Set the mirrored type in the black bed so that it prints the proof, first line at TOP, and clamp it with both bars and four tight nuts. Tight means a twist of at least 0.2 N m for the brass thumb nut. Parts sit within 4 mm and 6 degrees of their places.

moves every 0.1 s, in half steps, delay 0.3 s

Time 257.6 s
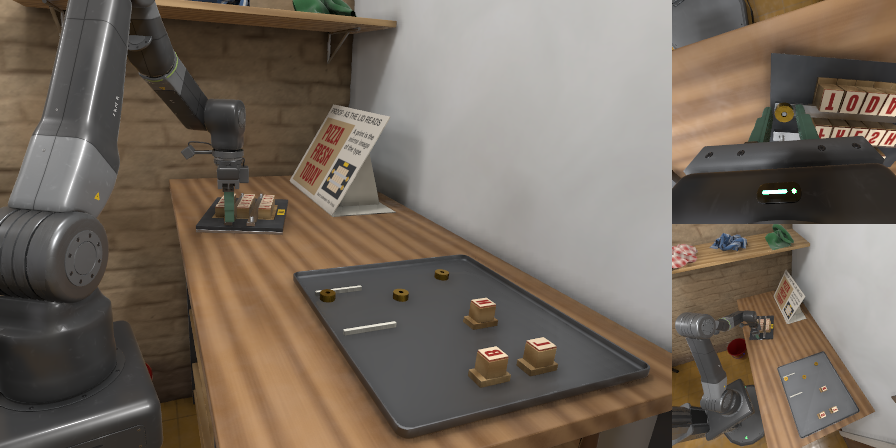C517 R443578510500600500457500590033e418461443

R500498498500378500500
R500498498500378500500
R499498496500378500500
R500498498500378500500
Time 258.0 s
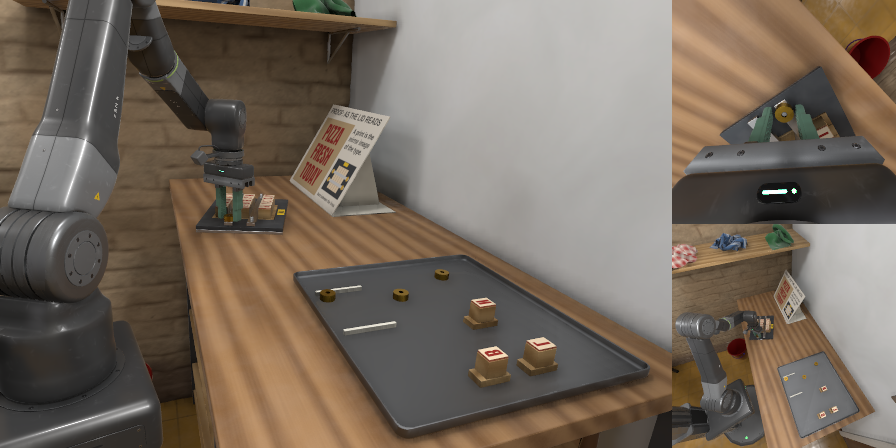C517 R443578510500600500403500523033e418461443

R500498498500378500500
R501498498500380500500
R501498498500380500500
R500498498500378500500
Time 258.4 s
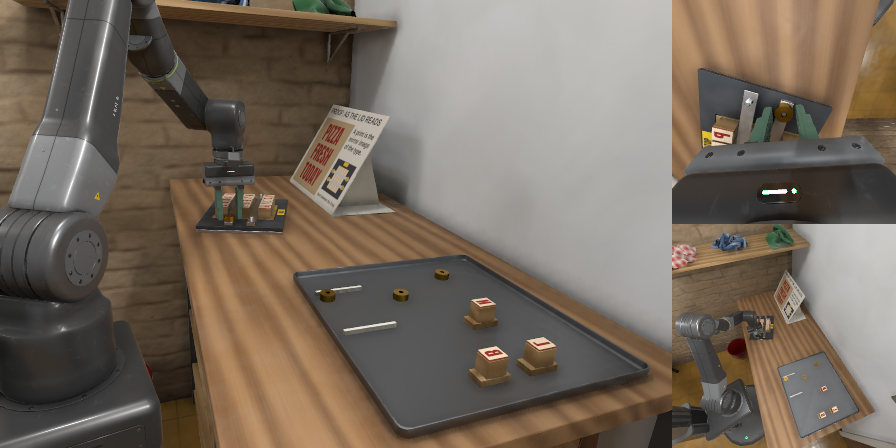C517 R443578510500600499429500429033e418461443

R500498498500378500500
R500500498500378502500
R500500498500378502500
R500498498502378500500
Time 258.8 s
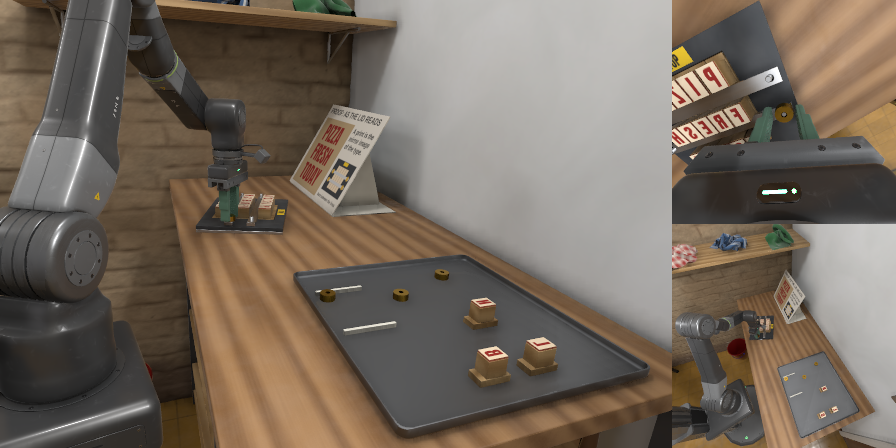C517 R443578510500600499500499400033e418461443

R500498498502378500500
R501498496500388500467
R501498498500428500500
R500498498500472500500
